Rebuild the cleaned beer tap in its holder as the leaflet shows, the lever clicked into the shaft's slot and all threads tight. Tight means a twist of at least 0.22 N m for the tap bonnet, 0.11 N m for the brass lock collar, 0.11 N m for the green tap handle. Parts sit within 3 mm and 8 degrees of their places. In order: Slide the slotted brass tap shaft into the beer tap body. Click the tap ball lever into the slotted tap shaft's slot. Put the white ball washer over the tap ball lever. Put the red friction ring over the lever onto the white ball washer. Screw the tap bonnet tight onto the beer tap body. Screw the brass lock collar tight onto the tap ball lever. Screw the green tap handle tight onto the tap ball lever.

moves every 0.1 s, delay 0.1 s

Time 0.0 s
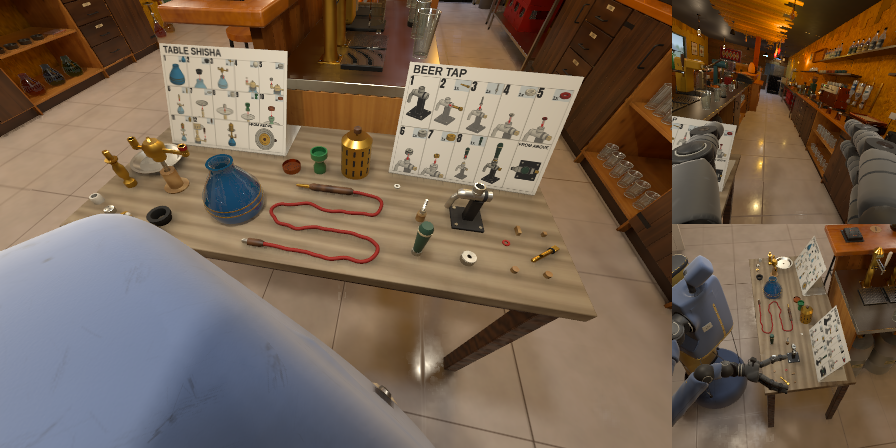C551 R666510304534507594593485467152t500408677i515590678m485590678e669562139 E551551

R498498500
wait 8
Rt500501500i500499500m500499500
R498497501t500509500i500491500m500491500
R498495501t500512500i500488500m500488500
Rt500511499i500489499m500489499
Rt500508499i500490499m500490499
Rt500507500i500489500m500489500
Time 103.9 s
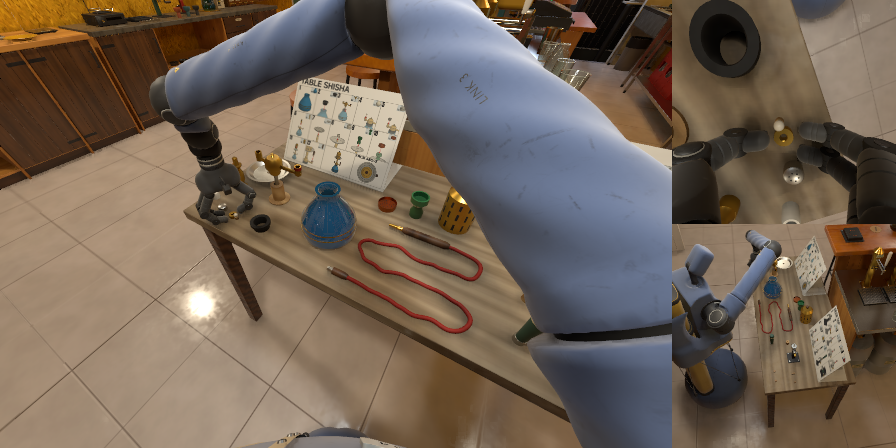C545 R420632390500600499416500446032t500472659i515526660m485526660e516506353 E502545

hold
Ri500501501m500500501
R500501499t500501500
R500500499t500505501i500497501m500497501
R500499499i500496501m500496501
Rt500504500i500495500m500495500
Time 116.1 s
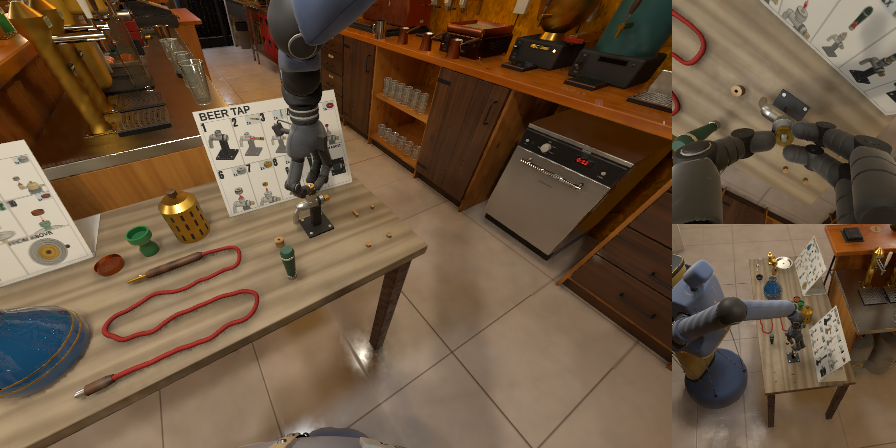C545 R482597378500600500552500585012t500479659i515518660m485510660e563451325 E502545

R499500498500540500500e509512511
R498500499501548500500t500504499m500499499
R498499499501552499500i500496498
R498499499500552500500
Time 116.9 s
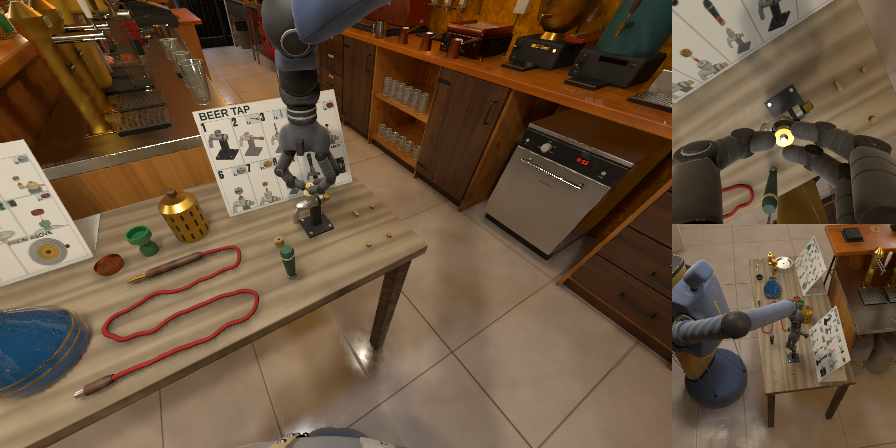C545 R482597378500600500595500468012t500479659i515517660m485509660e572463334 E502545

R499500501500553500500
R499499500500553499500
R500500500500552500500e507518512
R500500500501552500500
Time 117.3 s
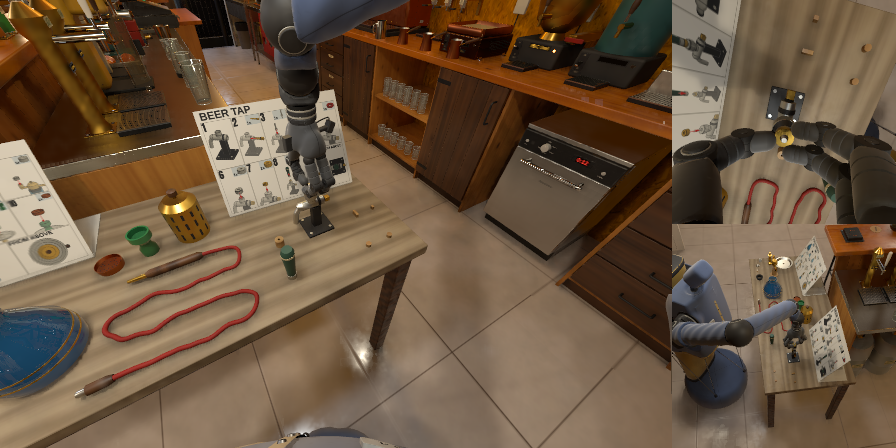C545 R481597378500600500546500411012t500479659i515517660m485509660e576470339 E502545

R500499500501552500500
R501499500500552500500e507518510
R501500500500552500500
R501499500500553500500e506516509
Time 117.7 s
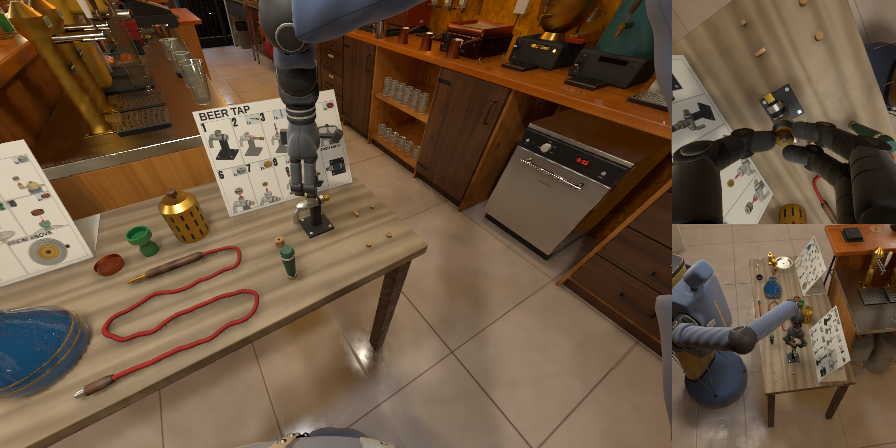C545 R481597378500600500473500404012t500479659i515517660m485509660e579476342 E502545

R501499500500552500500
R501499499500552500500
R501500499500550500500e506516508
R501500498500549500500
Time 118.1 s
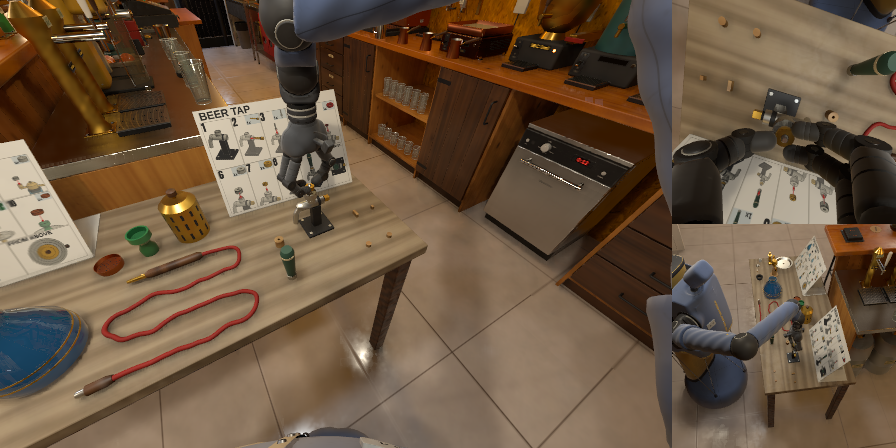C545 R482597379500600500414499448012t500480658i515518660m485510660e582482346 E502545

R500499498501550500500e505514507
R500500498501550500500
R500500498500550500500e504513506
R500499498500550500500
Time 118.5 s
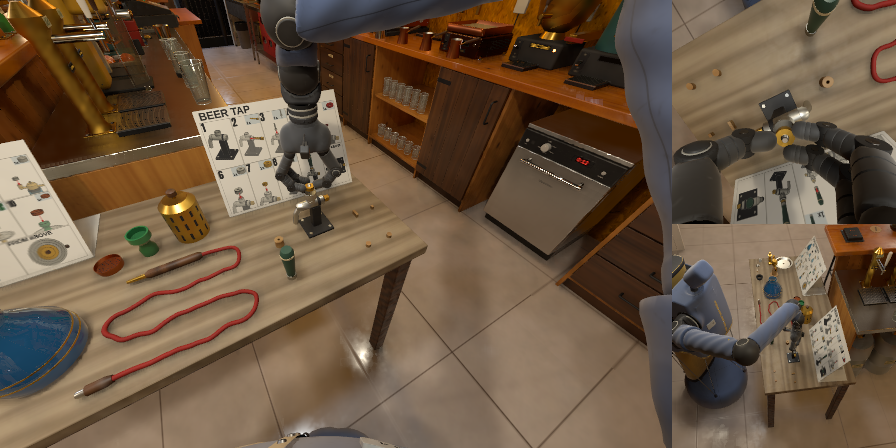C545 R482597379500600500402499517012t500480658i515518660m485510660e584488348 E502545

R500499497500550500500
R499499497500546500500e501504502
R499500498500540500500e495483492
R499499498500530499500t500502500i500497499m500499500e492474488
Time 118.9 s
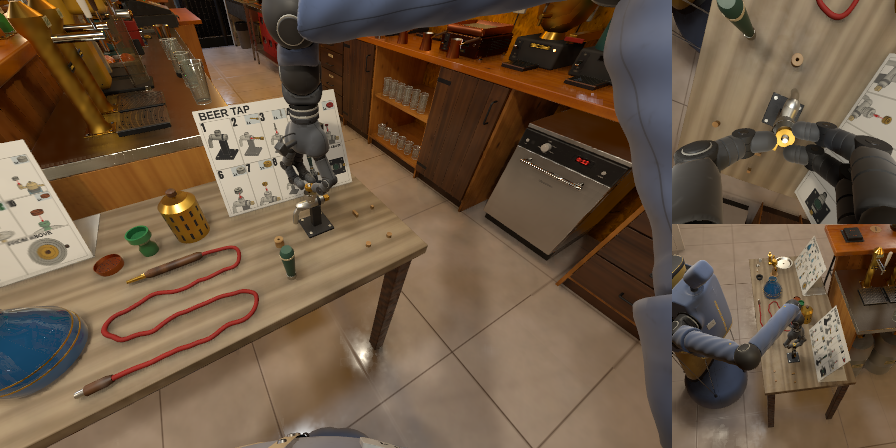C545 R482597378499600500435500576012t500480658i515518660m485510660e583487348 E502545

R499499498500517500500t500501500i500500501m500500501
R499499499500507500500t500499500i500501500m500501500
R499500499t500497500i500503500m500503500
Rt500496500i500504500m500504500
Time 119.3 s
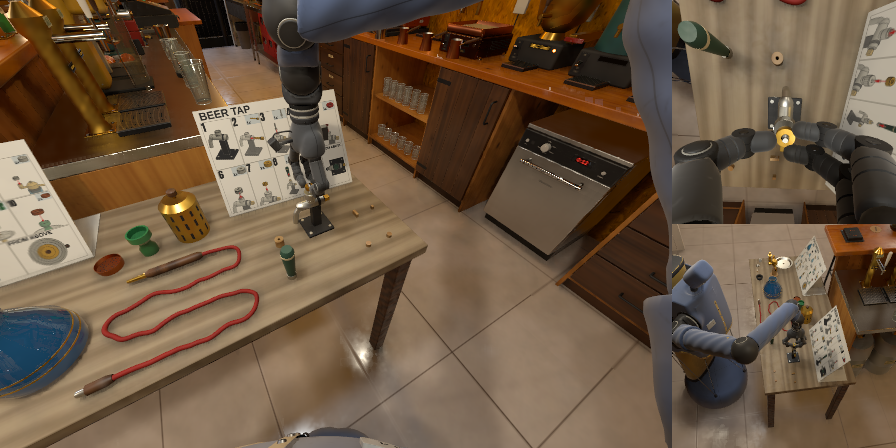C545 R483597378500600500454500589013t500479659i515519660m485511660e583484346 E502545

Rt500494500i500506500m500510500
Rt500498500i500504500m500511500
Ri500500499m500508500
R499498499500494500500i500498500
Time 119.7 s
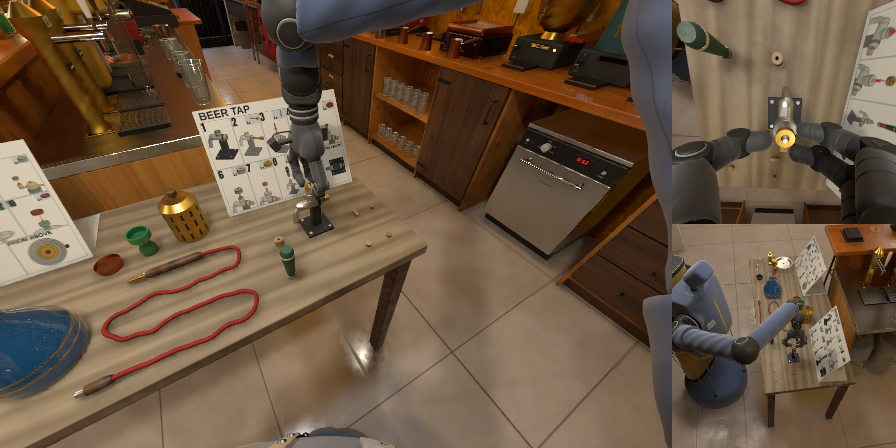C545 R483597378500600500454500589026t500475659i515524660m485521660e583484346 E502545

R497497499500482500500t500501500e497493497
R497497498500469500500
R498497498500458500500
R499499499500451500500e495488494
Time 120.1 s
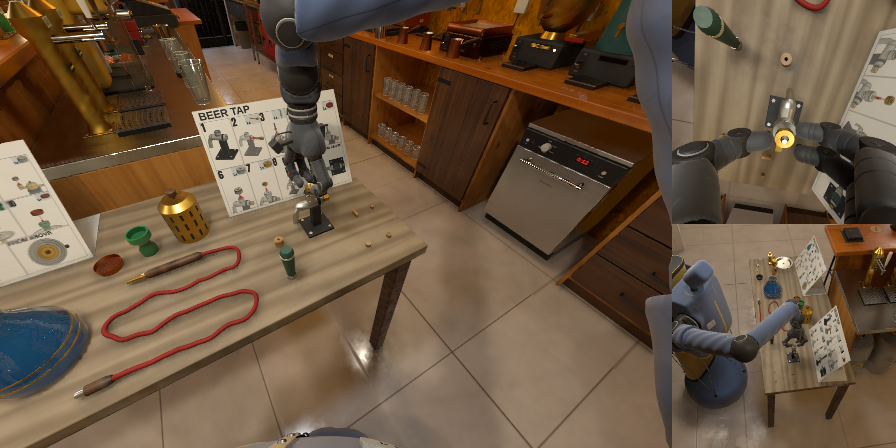C545 R482597378500600500428500570025t500476659i515522660m485523660e581480345 E502545

R499499500500449500500
R499499499500448500500e493486492
R500499499500448500500
R500498500500449500500e493486492
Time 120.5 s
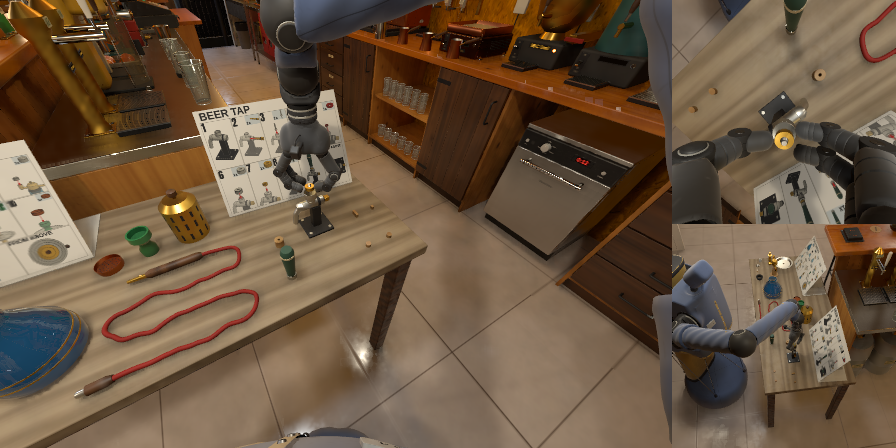C545 R482597378500600500400500503024t500476659i515522660m485523660e579474341 E502545

R499498499500449500500
R499499499500448500500e491486492
R499500499500448500500
R499498500500449500500e491486491
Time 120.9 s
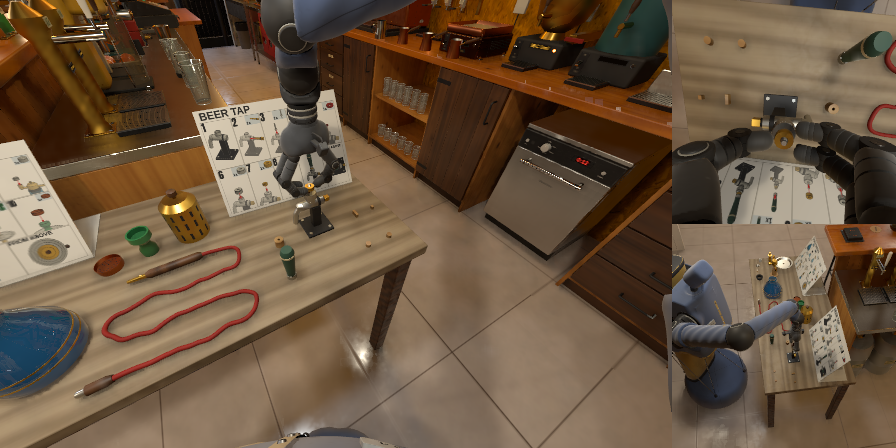C545 R482597378500600500425500434024t500476659i515522660m485523660e575468337 E502545

R500499499500449500500
R499498499500449500500e489485490
R499499499500448500500
R499498499500449500500
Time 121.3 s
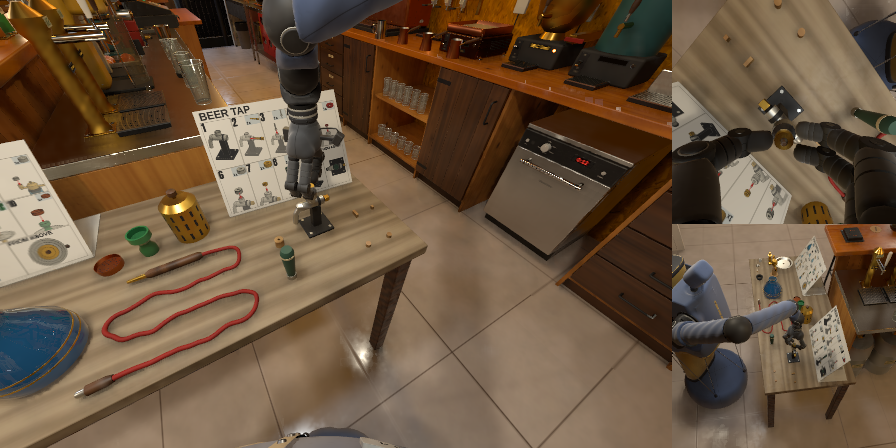C545 R482597378500600500488500401024t500476659i515522660m485523660e570461333 E502545

R500499498500449500500e488487489
R500499499500449500500
R499499499500449500500e486486488
R499499500500449500500
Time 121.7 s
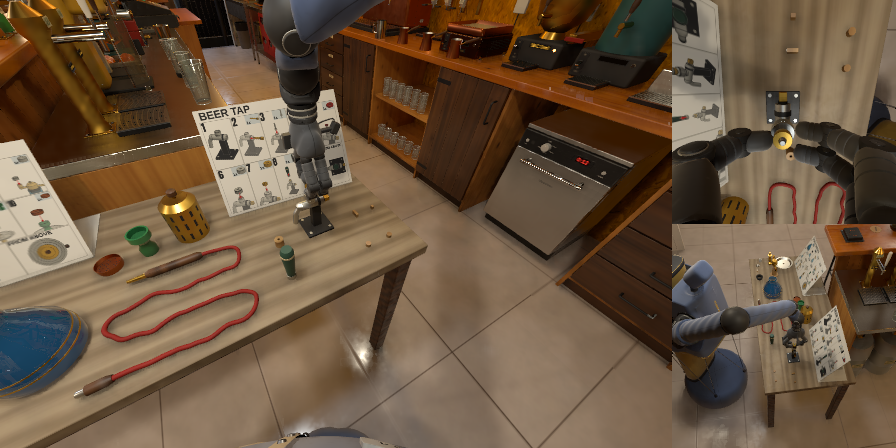C545 R482597378500600500559500419024t500476659i515522660m485523660e565455328 E502545

R499499499500448500500
R499498499500447500500e485487488
R499499499500447500500
R499498499500446500500e482487487
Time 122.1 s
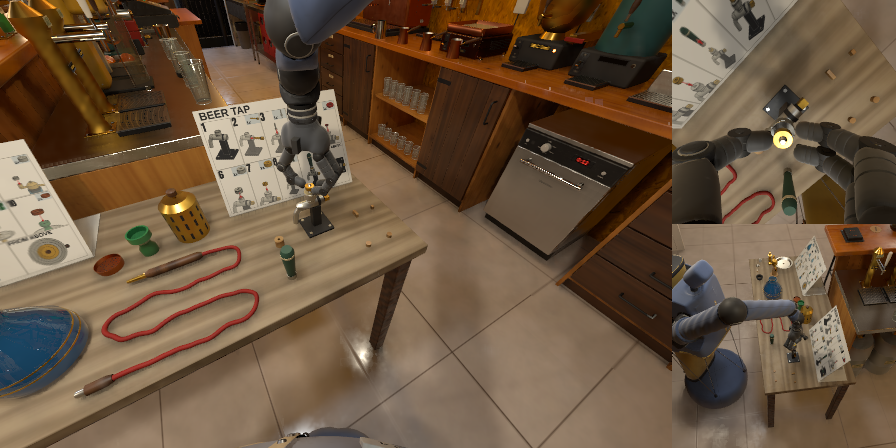C545 R482597378501600500598499482024t500476659i515522660m485523660e558449322 E502545

R500499499499446500500
R500499499499446500500e482488487
R500499499500451501500i500495500m500495500e492495494
R499498499500460501500e509506507
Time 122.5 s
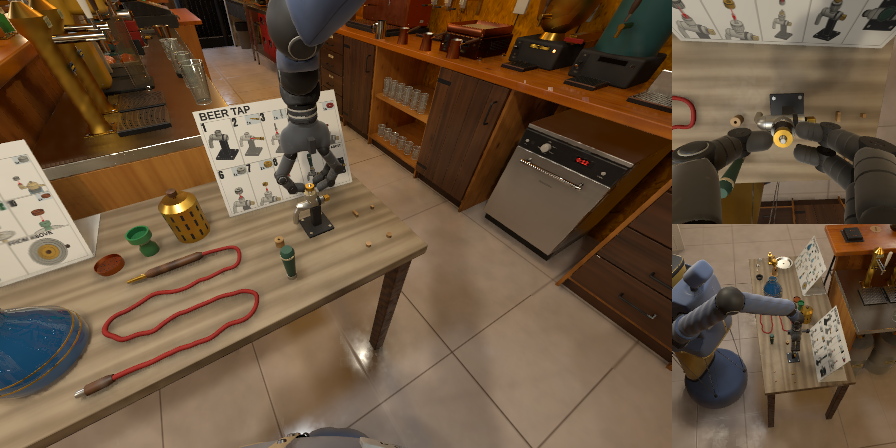C545 R482597378501600500583500556024t500476659i515522660m485523660e552444317 E502545

R500499499500472500500i500495500m500495500e518514516
R500500500500485500500i500495500m500495500e514513514
R498499499500494500500i500495500m500495500
Ri500495500m500495500e502505505
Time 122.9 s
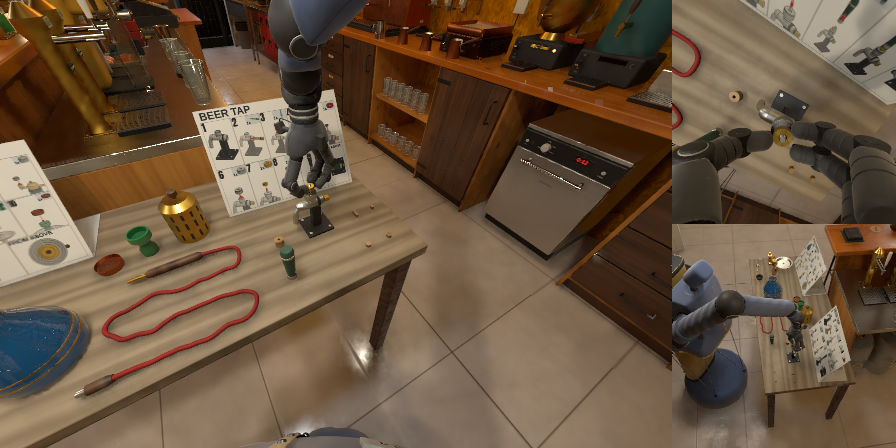C545 R482597378500600500558500581018t500476659i515516660m485516660e558447321 E502545

Ri500499500m500495500
R500499499m500495500
Rt500503499i500497498m500499499
Rt500505498i500496498m500498498
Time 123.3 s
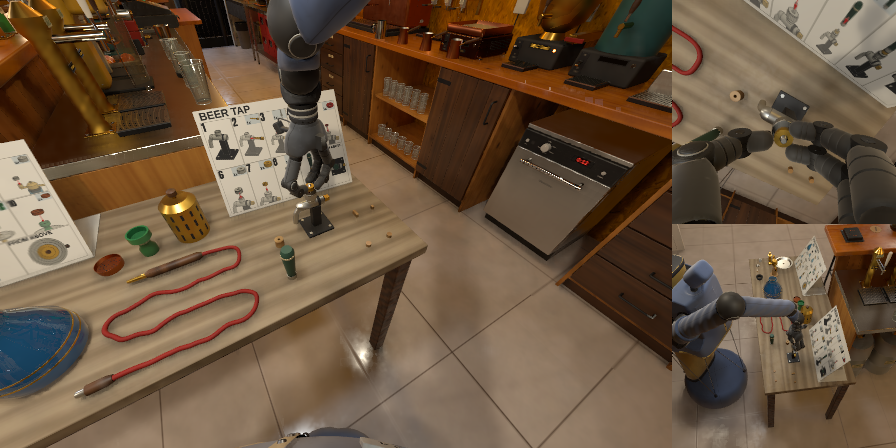C545 R482597378500600500558500582015t500476659i515515661m485512661e558448321 E502545

Rt500507497i500494497m500497497
R499499499500509500500e511512513
R499500499500522500500t500506498i500493497m500496499e519520520
R499501499500536500500i500492497
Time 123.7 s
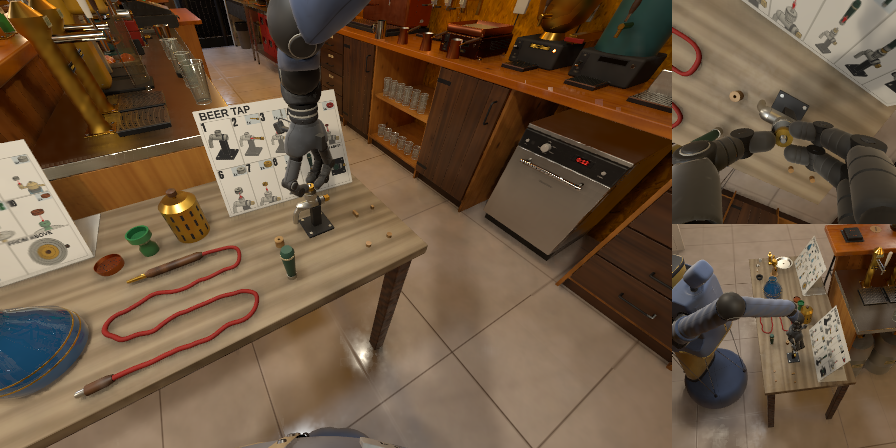C545 R482597378500600500565500576012t500479658i515515661m485511659e563452325 E502545

R499501499501547499500
R498501499500552499500m500497499
R498502499500554500500
R499502500500554500500e513519515
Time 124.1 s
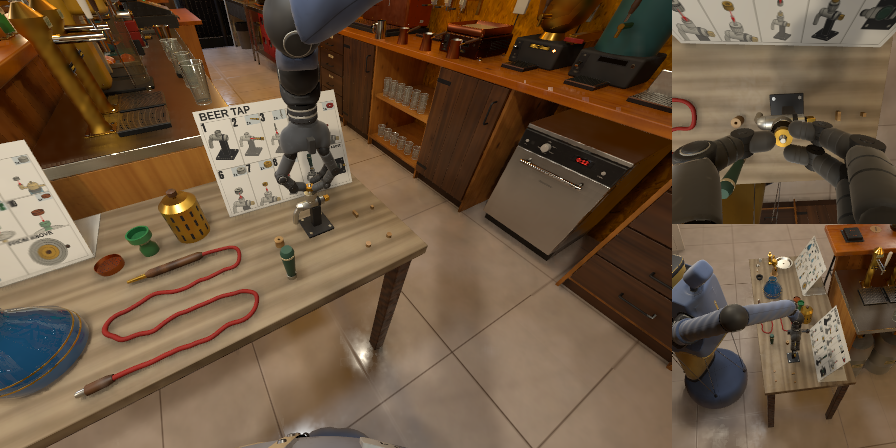C545 R482597378500600500598500521011t500479658i515514661m485511660e569458331 E502545

R499502500501554500500
R499502500501553500500
R499502500500553500500e510518513
R500501500500553500500
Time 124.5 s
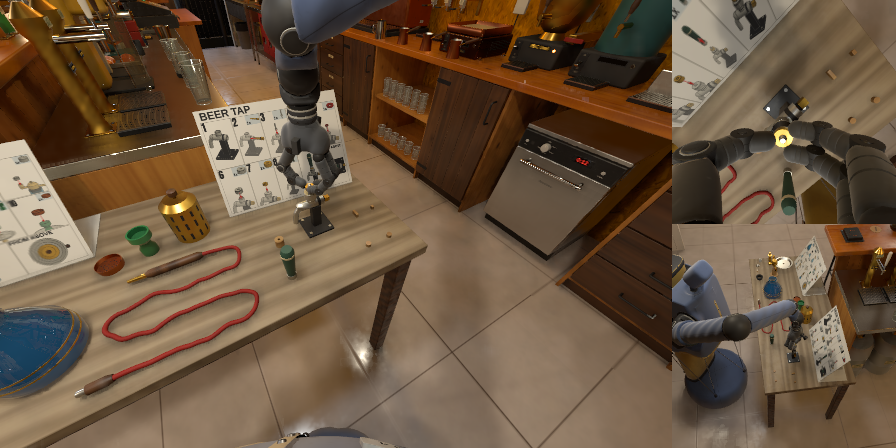C545 R482597378500600500585500447011t500479658i515514661m485510659e573465336 E502545

R500501500500552500500
R500502500500551500500e509519513
R500502500500551500500
R500501500500552500500
